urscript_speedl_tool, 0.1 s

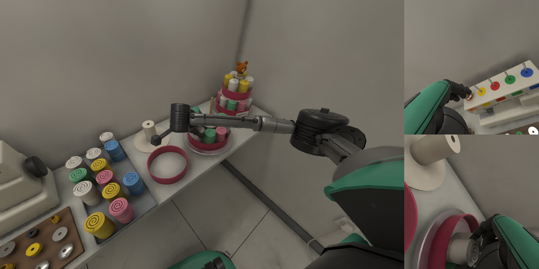R 9 419 429, 52 83 21, -37 0 93, 27, tips 15 18 124, 15 75 125, 6 44 69, -10 41 62, -22 39 56. L -502 172 17, 0 100 1, 81 1 -58, 96, tips 15 12 123, 21 -106 124, 4 -106 125, -13 -107 122, -28 -104 102. Base. Head -24 39. Camera 512, 4 72 70, 100 -5 0

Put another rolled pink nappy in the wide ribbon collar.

speedl(in_tool([-0.052, 0.001, -0.097, 0.00, 0.00, 0.00]), a=5) # right
rq_move(162) # right
set_thumb([0.000, 0.000, 0.000]) # right
set_index([0.000, 0.000, 0.000]) # right
set_middle([0.000, 0.000, 0.020]) # right
set_ring([0.000, 0.000, 0.010]) # right
set_little([-0.003, 0.000, 0.014]) # right
speedl(in_tool([0.000, 0.000, 0.000, 0.00, 0.00, 0.00]), a=5) # left
rq_move(0) # left
set_thumb([0.000, 0.000, 0.000]) # left
set_index([0.000, 0.000, 0.000]) # left
set_middle([0.000, 0.000, 0.000]) # left
set_ring([0.000, 0.000, 0.000]) # left
set_little([0.000, 0.000, 0.000]) # left
set_base([0.000, 0.000, 0.00])
set_head([0.00, 0.00])
